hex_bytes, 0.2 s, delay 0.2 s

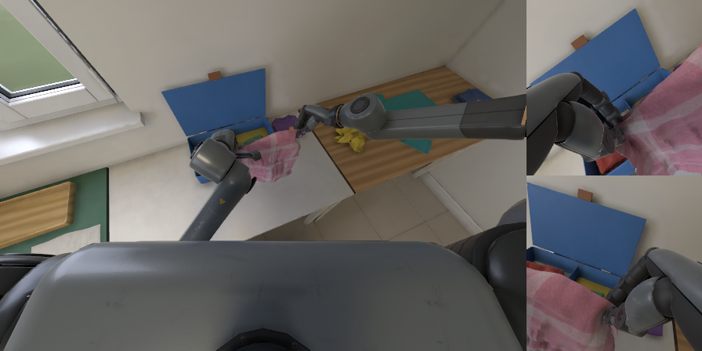R 121 472 415, -43 90 -5, -33 -11 94, 0, tips 16 39 124, 24 49 125, 6 47 124, -13 48 121. L -93 476 327, 10 98 17, 23 14 -96, 0, tips 18 -44 121, 25 -58 123, 6 -52 126, -13 -50 121. Base. Head 0 63. Camera 780, 0 89 45, 100 0 0

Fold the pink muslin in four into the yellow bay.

7BD82A862800800800FFF8008008008008008008008008008008008007DB7E2897800800800FFF800800800800800800800800800800800800800800800800800
